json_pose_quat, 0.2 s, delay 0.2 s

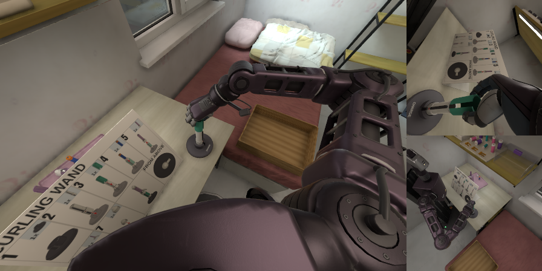R 396 -59 966, 29 10 -95, -28 96 2, 30, tips 13 18 104, 18 60 105, 3 60 105, -10 54 102, -23 55 92. Base. Camera 116 -16 1356, 49 -10 -87, -20 -98 0
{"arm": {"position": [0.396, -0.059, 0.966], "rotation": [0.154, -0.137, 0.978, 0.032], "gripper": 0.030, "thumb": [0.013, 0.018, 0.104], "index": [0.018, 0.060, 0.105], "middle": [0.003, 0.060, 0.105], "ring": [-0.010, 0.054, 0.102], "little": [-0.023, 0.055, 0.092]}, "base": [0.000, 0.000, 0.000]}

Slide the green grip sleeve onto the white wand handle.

{"arm": {"position": [0.397, -0.058, 0.957], "rotation": [0.148, -0.129, 0.980, 0.028], "gripper": 0.015, "thumb": [0.014, 0.031, 0.101], "index": [0.017, 0.050, 0.103], "middle": [0.004, 0.054, 0.104], "ring": [-0.010, 0.053, 0.102], "little": [-0.023, 0.056, 0.092]}}
